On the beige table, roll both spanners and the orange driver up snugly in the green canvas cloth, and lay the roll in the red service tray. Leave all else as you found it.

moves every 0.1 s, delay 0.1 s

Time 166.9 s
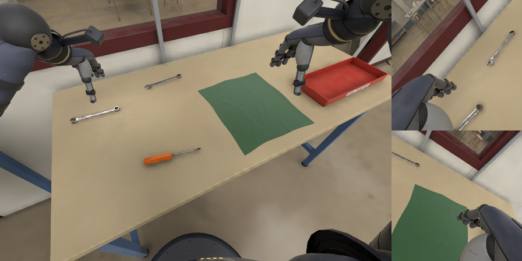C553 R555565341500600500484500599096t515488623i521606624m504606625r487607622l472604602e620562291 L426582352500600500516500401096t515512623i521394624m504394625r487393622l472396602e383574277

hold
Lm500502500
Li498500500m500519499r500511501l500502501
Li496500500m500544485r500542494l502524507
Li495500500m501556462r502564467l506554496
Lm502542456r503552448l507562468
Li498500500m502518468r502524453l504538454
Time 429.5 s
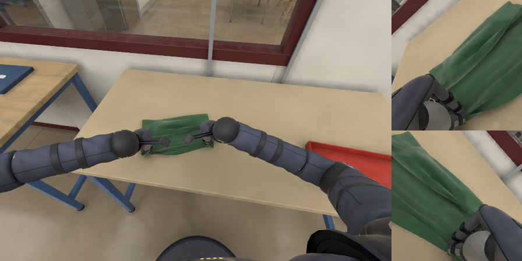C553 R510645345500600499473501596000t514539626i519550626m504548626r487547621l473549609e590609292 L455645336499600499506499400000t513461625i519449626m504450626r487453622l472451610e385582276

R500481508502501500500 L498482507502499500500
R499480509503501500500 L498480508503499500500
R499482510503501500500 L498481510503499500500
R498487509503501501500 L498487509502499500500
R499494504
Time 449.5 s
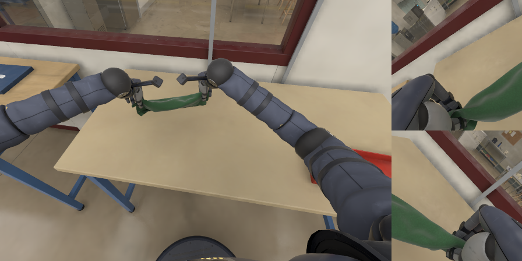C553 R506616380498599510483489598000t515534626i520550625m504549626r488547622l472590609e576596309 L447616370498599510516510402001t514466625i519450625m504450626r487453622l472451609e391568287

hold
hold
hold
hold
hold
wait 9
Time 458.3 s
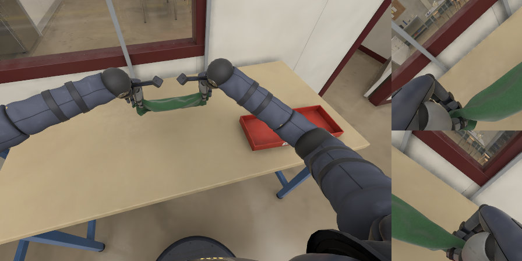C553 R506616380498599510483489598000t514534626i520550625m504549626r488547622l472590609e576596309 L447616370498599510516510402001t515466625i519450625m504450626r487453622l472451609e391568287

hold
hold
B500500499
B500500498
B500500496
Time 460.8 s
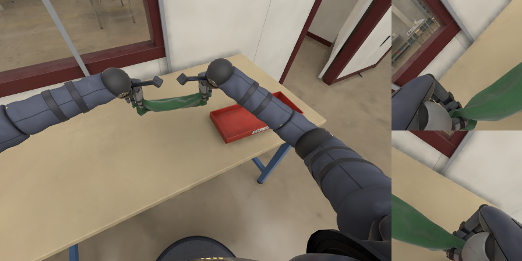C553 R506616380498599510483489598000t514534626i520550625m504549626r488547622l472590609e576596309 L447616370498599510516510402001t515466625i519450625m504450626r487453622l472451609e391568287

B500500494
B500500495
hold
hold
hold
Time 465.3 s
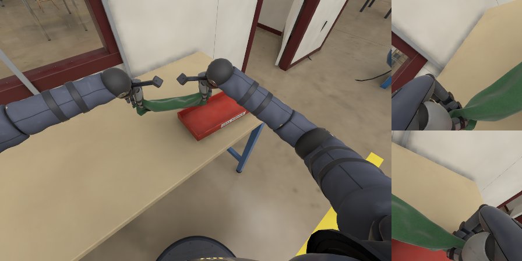C553 R506616380498599510483489598000t514535626i520550625m504549626r488547622l472590609e576596309 L447616370498599510516510402001t515466625i519450625m504450626r487453622l472451609e391568287

B500500498
B500500498
hold
hold
B500500497
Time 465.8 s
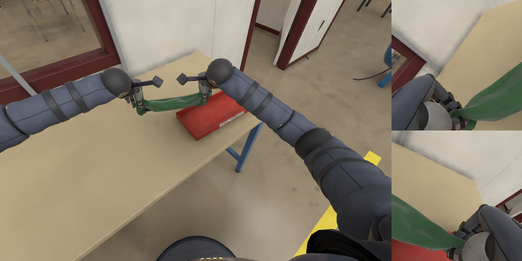C553 R506616380498599510483489598000t514535626i520550625m504549626r488547622l472590609e576596309 L447616370498599510516510402001t515466625i519450625m504450626r487453622l472451609e391568287

B500500486
B500500475
R503500500 L502499500500501500500 B500500472
B500500482
R500499499 L500499499500500500500
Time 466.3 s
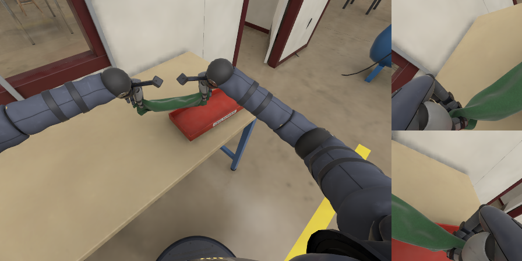C553 R507616380498599510483489598000t514535626i520550625m504549626r488547622l472590609e576596309 L447616370498599510516510402001t516466625i519450625m504450626r487453622l472451609e391568287

R497499499
hold
hold
hold
hold
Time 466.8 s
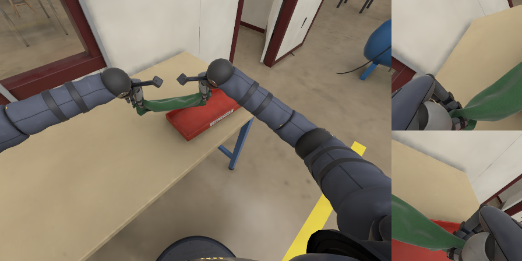C553 R507616380498599510483489598000t514535626i520550625m504549626r488547622l472590609e576596309 L447616370498599510516510402001t516466625i519450625m504450626r487453622l472451609e391568287

hold
hold
hold
hold
hold
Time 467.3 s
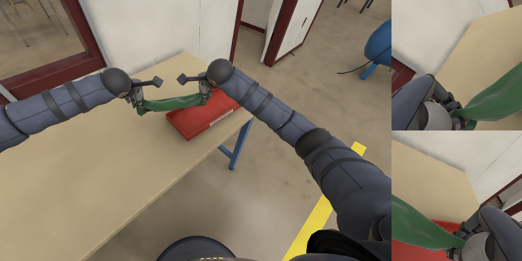C553 R507616380498599510483489598000t514535626i520550625m504549626r488547622l472590609e576596309 L447616370498599510516510402001t516466625i519450625m504450626r487453622l472451609e391568287

hold
hold
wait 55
R508500505500497500500 L509500499500498500500
R516500512500495499500 L518501499500496500500
R523501517500493500500 L527502500500494500500
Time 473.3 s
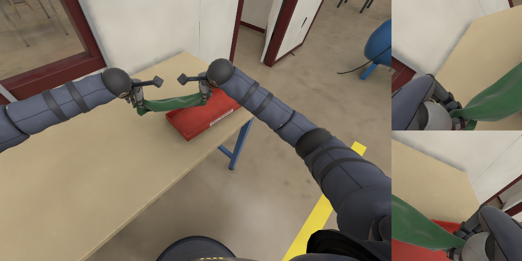C553 R508616381498599510482489598000t514535626i520550625m504549626r488547622l472590609e577596309 L448616370498599510517510402001t516466625i519450625m504450626r487453622l472451609e392569287

R525501519500491500500 L530502501500492500500
R526502519500491500500 L531502500500492500500
R525501519500491500500 L531501499500492501500e529501516
R525501519500491501500 L531501499500492500500e531500516
R525501520501491501500 L532501500501492500500e532503514
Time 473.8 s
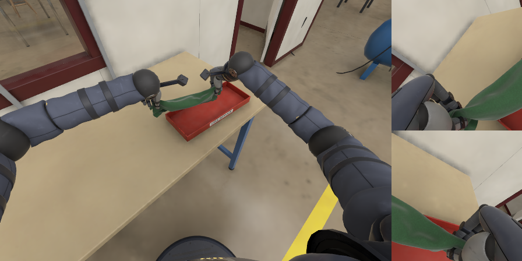C553 R520617390497600509467490594000t514535626i520550625m504549626r488547622l472590609e584593308 L463617370497599510530510405001t515466625i519450625m504450626r487453622l472451609e405571295

R524502519501491500500 L532502500500492500500e534503513
R524501519500491500500 L533502500500492500500e536502512
R523501518500491500500 L532502501500492500500e537503510
R522502518500490500500 L533502501500492500500e539502509
R521503518501490500500 L533503500500492500500e540501507
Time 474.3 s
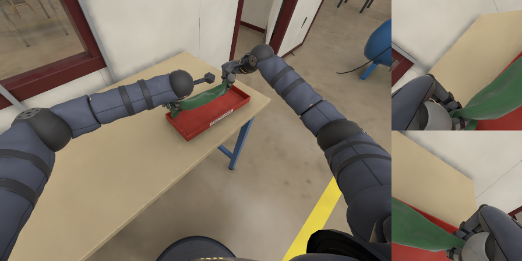C553 R532618401495599509452490587000t514535626i520550625m504549626r488547622l472590609e587588309 L481619370495599509544510411001t515466625i519450625m504450626r487453622l472451609e424572302

R519505517501491500500 L531506500500492500500
R514513511500495500500 L520514500
R507521505499498499500 L509521500500500500500
R502523501 L501521500
R499517500500501499500 L499517500499502499500
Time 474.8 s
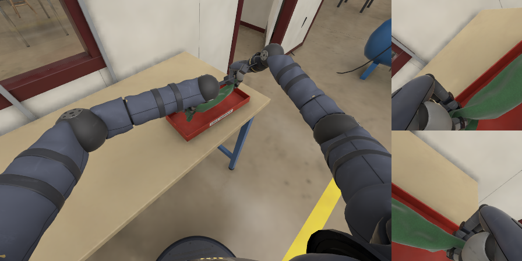C553 R541625408494600508441490580000t514535626i520550625m504549626r488547622l472590609e584586311 L493625371494600508552510415001t515466625i519450625m504450626r487453622l472451609e439575304

R500509499 L500509500
hold
hold
hold
hold
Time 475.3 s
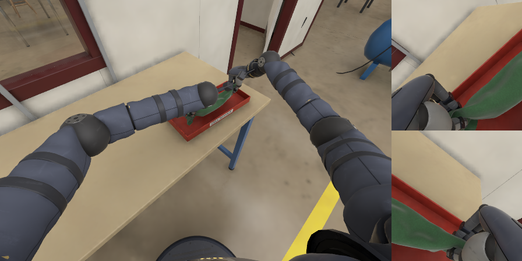C553 R541629408495600508442491581000t514535626i520550625m504549626r488547622l472590609e583588311 L493630371495600507551509414001t515466625i519450625m504450626r487453622l472451609e440578303

hold
hold
L499499499
hold
hold
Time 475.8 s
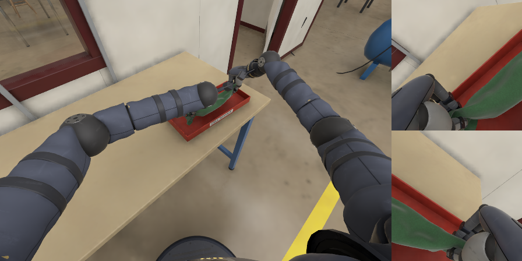C553 R541629408495600508442491581000t514535626i520550625m504549626r488547622l472590609e583588311 L493630371495600507551509414001t515466625i519450625m504450626r487453622l472451609e439578303

hold
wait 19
R499504499499501500500 L497504500500501500500
R498508498499502499500 L495509501499502500500
R496511499499502499500 L493511503499502499500
R495510501499501499500 L493510505499502499500
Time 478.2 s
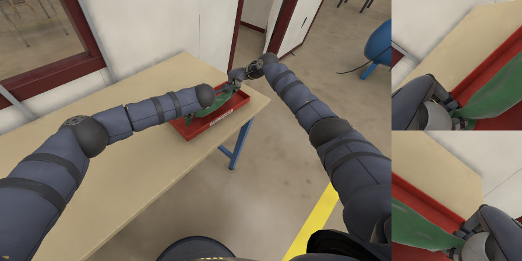C553 R540632407496600507443492582000t514535626i520550625m504549626r488547622l472590609e583589311 L492632371496600507549508413001t515466625i519450625m504450626r487453622l472451609e438579302

R495510505498501499500 L493510506498501499500
R494508507 L493509507
R494508508499500499500 L493508507499500499500
R494508508 L494508507499500499500e500499500
R494508507499500499500 L494509506
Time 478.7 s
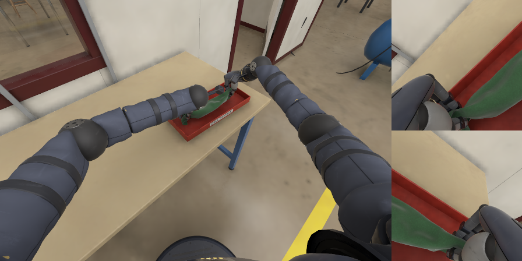C553 R537637410497600504444495583000t514535626i520550625m504549626r488547622l472590609e577588313 L488637375497600504548505413001t515466625i519450625m504450626r487453622l472451609e438581302

R495510505 L496509505
R497509504 L497510503
R498509502 L498508502
L499505501
hold
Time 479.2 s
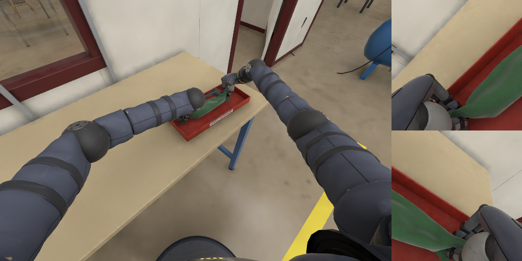C553 R536642413498600503444496583000t514535626i520550625m504549626r488547622l472590609e570587316 L487642377498600504549504413001t515466625i519450625m504450626r487453622l472451609e439582301

R499500500 L500501500499500500500
hold
hold
hold
hold
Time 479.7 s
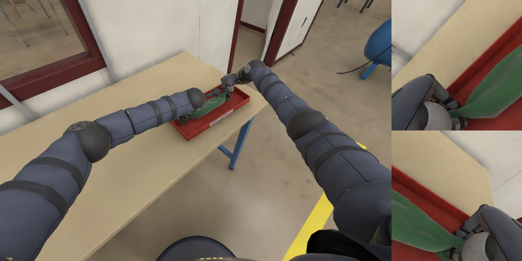C553 R536643413498600503444496583000t514535626i520550625m504549626r488547622l472590609e569587316 L487643377498600503549504413001t515466625i519450625m504450626r487453622l472451609e439582301

hold
hold
hold
hold
hold
hold
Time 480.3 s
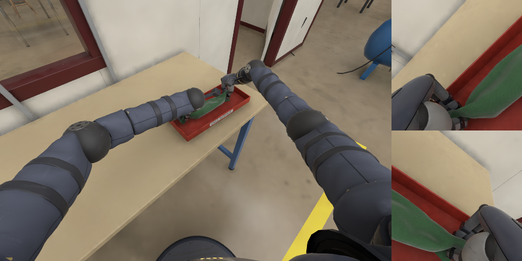C553 R536642413498600503444496583000t514535626i520550625m504549626r488547622l472590609e569587316 L487643377498600503549504413001t515466625i519450625m504450626r487453622l472451609e439582301

hold
hold
hold
hold
hold
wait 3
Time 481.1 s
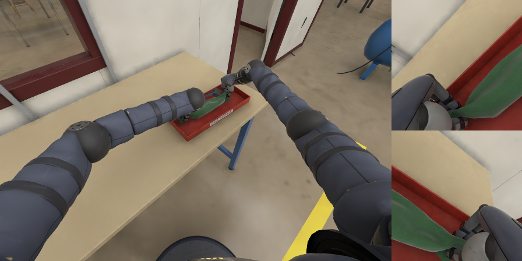C553 R536642413498600503444496583000t514535626i520550625m504549626r488547622l472590609e569587316 L487643377498600503549504413001t515466625i519450625m504450626r487453622l472451609e439582301

hold
hold
hold
hold
hold
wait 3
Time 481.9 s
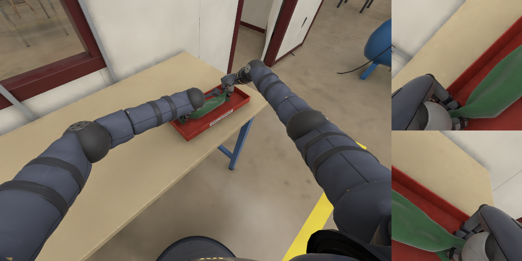C553 R536642413498600503444496583000t514535626i520550625m504549626r488547622l472590609e569587316 L487643377498600503549504413001t515466625i519450625m504450626r487453622l472451609e439582301

hold
hold
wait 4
Rl500499500
Rt502518493i500494497m500500498r499505500l500497501 Lt501483494i501506498m500500498r499493501l499494501
Rt501499498i501511501m500515500r499514501l500496501 Lt500501498i502489501m499486500r499484501l498484502
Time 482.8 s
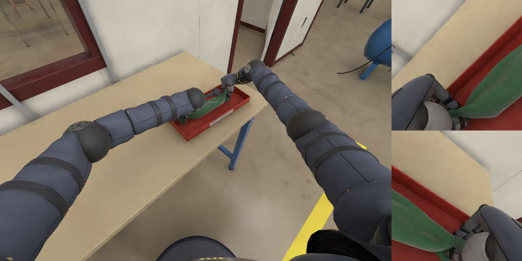C553 R536642413498600503444496583000t514535626i520550625m504549626r488547622l472590609e569587316 L487643377498600503549504413001t515466625i519450625m504450626r487453622l472451609e439582301

Rt501485499i501523500m500527501r500524501l500491500 L500499500t500515499i502476501m500473501r499475502l500473500
R500499500t500480500i500524500m500522500r500521500l501491500 Lt500519500i501477500m500479500r500478499
Ri500518499m500514499r499517500l500495499 Lt500517500i500483499m500486499r501486499
Ri500507500r500509499l500498499 Lt500507500i500493499r501493498l501494499
Rt500498500i500501500
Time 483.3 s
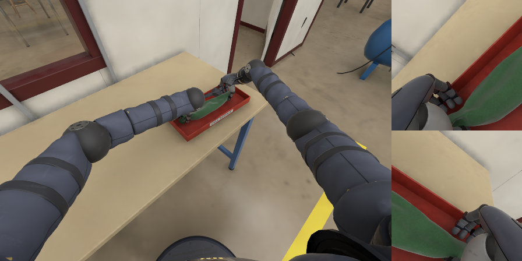C553 R536642413498600503444496583040t515519624i521575626m504574626r487572622l472579610e569587316 L487642377498600503549504413040t515481625i521426626m504425626r487427622l472424610e439582301

Rr501501499
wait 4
R500499500 L500499500
hold
hold
R500499500 L500499499
hold
R500498499 L499498500
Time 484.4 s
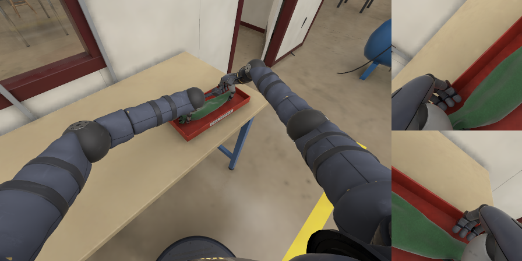C553 R536642413498600503444496583044t515517624i521576626m504576625r487576621l472578609e569587316 L487642377498600503548504413044t515483625i521424626m504423625r487424621l472421609e439582301

hold
R500498500r500501500l500501500 L500498500i500499500r500499500
R500493500 L500491500
R500485500t500499500i500501500m500501500r500501500l500502500 L500482500t500501500i500499500m500499500r500498500l500499500
R500476499 L499472499i500499500
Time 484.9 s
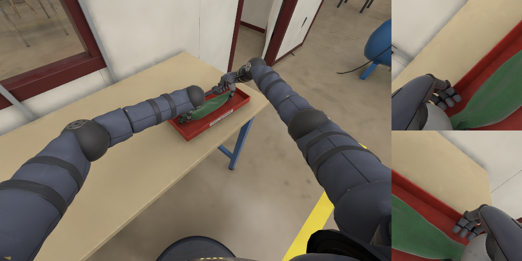C553 R536640413498600503444496583044t515517624i521576626m504576625r487577621l472579609e570587316 L487639377498600503549504413045t515483625i521423626m504423625r487423621l472421609e439581302

R500469499t500497500i500503500m500503500r500502500l500502500 L499465497t500503500i500497500m500497500r500497500l500497500
R501466494501502501500t500496500i500504500m500504500r500504500l500504500 L494465490502502500500t500505500i500495500m500495500r500495500l501495500e479484503
R502468488503504502500t500497500i500503500m500503500r500503500l500502500 L488470482504505501500t500503500i500497500m500497500r500498500l500497500e467486500
R504472481504506502500t500492500i500508500m500508500r500508500l500508500e536505485 L483474476505507502500t500508500i500492500m500492500r500493500l500492500
R503473476505507503500t501497500i500503500m500502500r500503500l501502500 L482476474505508503500t500503500i500498500m500498500r500498500l500498500
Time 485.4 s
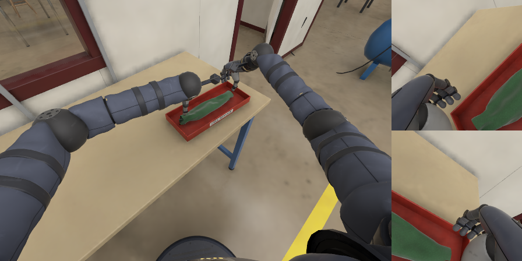C553 R536623409497600507448493585051t514513624i521580626m504580625r487581621l472583609e578585314 L483623372497600507544508411053t515487625i521419626m504419625r487418621l472416609e429574303

R504475474506508503500t501490500i500509500m500510500r500510500l501506500 L482477473506508503500t500510500i500490500m500490500r500490500l500491498
R504476475506508504500t500497500i500503500m500503500r500503500l500502500 L482478473506508503500t500503500i500498500m500497500r500497500l501499500
R504477477505507504500t500489500i500510500m500511500r500510500l500509497 L483479476505507502500t500510500i500490500m500490500r500490500l500492497
R502480480504506503500i500508500r500508500l500507497 L485482479504506502500r500493500l500493497
R501488488502504501500 L491490487
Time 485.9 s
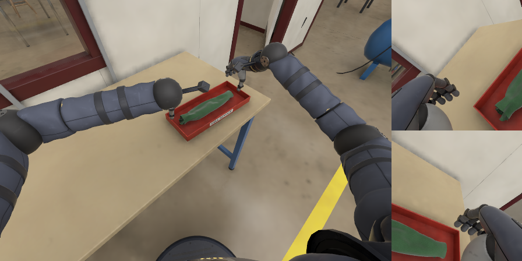C553 R538610397492598518461481590074t515502625i521591626m504592625r487592622l473590609e596588305 L474610359494598519531520407075t515498625i521408626m504408626r487408622l473408608e410570298

L496497495
R501501501500500500500 Lt500501500
R500501501
hold
hold
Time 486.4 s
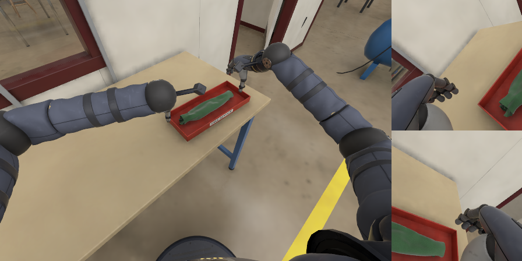C553 R538609395492598520463479590082t515498625i521596626m504595625r487597622l473594607e598588302 L472609357494598520529521407083t515502625i521405626m504405625r487404621l472403606e406569296

hold
hold
hold
hold
hold
hold
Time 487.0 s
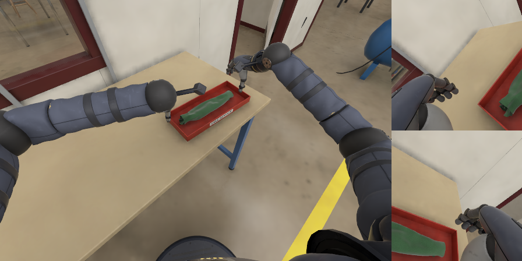C553 R538609395492598520463479590082t515498625i521596626m504595625r487597622l473594607e598588302 L472609357494598520529521407083t515502625i521405626m504405625r487404621l472403606e406569296

hold
hold
hold
hold
hold
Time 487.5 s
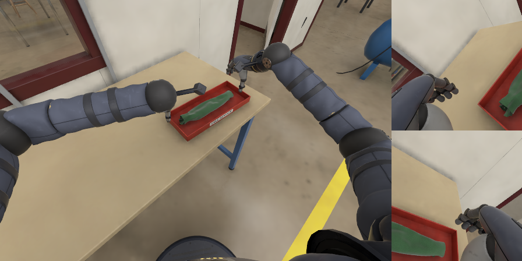C553 R538608395492598520463479590082t515498625i521596626m504595625r487597622l473594607e598588303 L472609357494598520529521407083t515502625i521405626m504405625r487404621l472403606e406569296

done
